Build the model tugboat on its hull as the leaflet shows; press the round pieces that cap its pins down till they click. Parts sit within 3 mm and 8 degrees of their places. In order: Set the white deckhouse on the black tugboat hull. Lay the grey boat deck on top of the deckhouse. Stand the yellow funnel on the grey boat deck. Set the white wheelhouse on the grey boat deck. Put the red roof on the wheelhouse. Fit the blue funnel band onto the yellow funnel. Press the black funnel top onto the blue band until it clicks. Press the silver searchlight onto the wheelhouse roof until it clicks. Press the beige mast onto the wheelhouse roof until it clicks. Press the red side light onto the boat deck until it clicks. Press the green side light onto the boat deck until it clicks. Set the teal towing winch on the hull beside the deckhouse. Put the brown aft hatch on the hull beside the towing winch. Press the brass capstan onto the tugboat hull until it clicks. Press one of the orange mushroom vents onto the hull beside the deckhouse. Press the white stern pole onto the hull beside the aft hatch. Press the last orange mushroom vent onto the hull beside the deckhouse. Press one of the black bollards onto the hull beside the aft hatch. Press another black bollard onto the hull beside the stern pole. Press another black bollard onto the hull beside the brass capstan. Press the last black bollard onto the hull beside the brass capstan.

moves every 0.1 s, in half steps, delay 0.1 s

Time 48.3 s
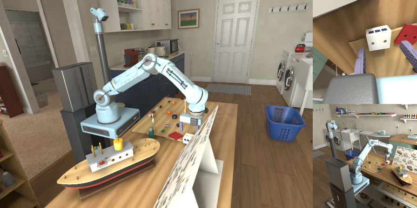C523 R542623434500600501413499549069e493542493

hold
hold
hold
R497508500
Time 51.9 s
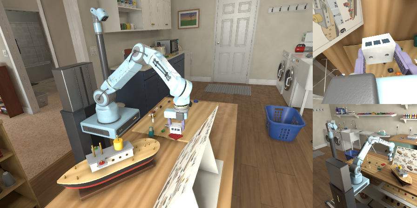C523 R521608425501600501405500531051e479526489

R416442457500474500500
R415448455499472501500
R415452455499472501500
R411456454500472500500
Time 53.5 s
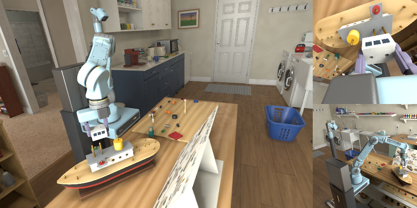C523 R446584388500600501412501452051e438512466

R493520495
R500510500
hold
hold
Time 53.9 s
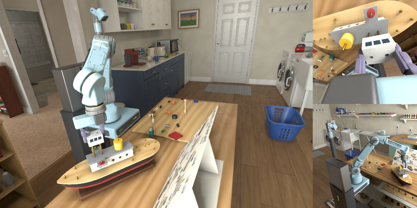C523 R444588387500600500414500450051e438513465

hold
R500504500501500499500
R499506499503498500500
R499508499
R500508500
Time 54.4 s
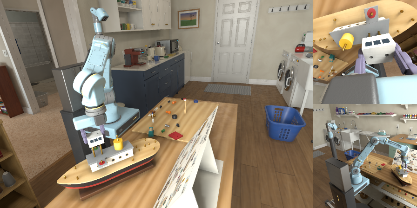C523 R444589387500600502414501449051e438514464

R500508500
R500508500
R500508500
R500508500
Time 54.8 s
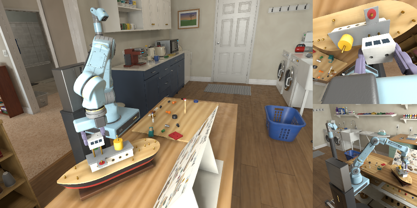C523 R444591387500600502414501449051e439514463

R500506500
hold
hold
hold
R500506500
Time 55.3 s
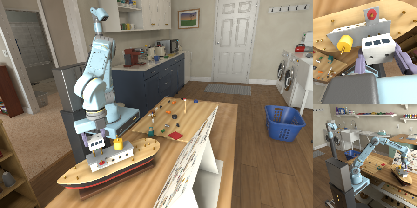C523 R444592387500600502414501449051e439514463

R500516500500502500500
R500528500
R500536500
R500538500
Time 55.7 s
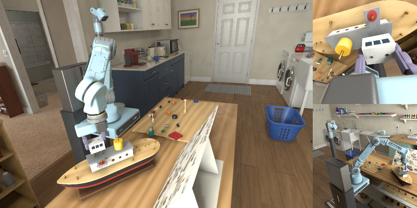C523 R444596387500600502414501450051e439515462

R500534500
R500526500
R500516500
R500508500
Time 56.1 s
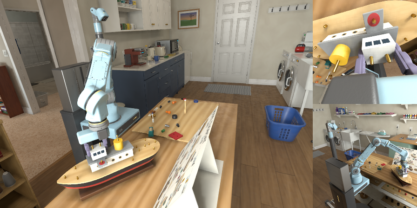C523 R444603387500600502414501450051e440517460

hold
hold
R500504500500500500510
hold
hold
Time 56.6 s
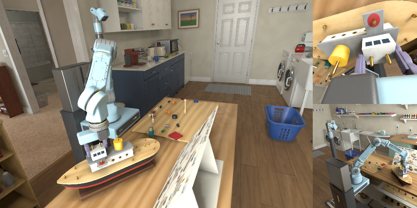C523 R444603387500600502414500450054e441517460

hold
R501494501
R503484500
R504470502
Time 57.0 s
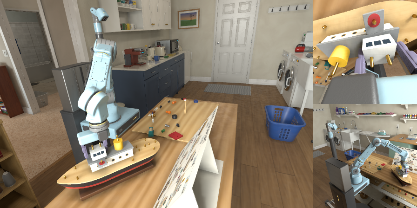C523 R444603387500600502414500450061e440517460

R503456503
R513446512
R531444529500498500500
R554454549500496500500
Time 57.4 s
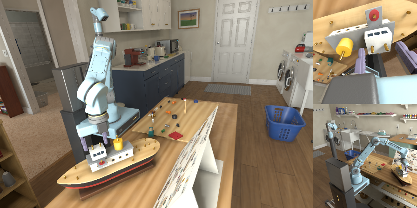C523 R445594388500600502413501450061e440514463

R570466564500496500500
R579480571500496500500
R582492574500496500500
R582504574500496500510
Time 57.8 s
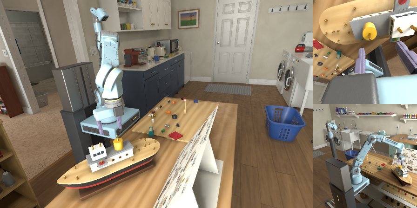C523 R462586402500600501415500447061e443507478

R582514574500496500500
R582520574500496500500
R581526573500496500500
R581532573501496499500
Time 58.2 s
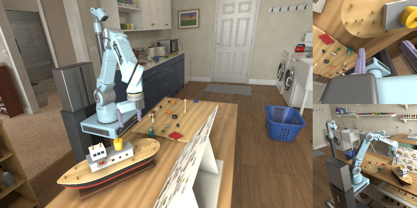C523 R477589417499600501417500445071e447505485

R579538571501496499500
R578542570499496499500
R575548570499496499500
R573550567500496500500e548520524
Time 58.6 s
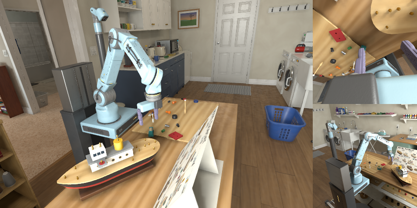C523 R495597432500600500418500442071e454506491

R571554565
R573560564500496500500
R566564559
R562564555
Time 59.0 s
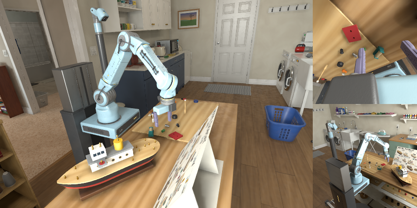C523 R511609446500600500420500440071e465512495

R554562549500498500500
R540558536
R530552527500498497500
R517540517
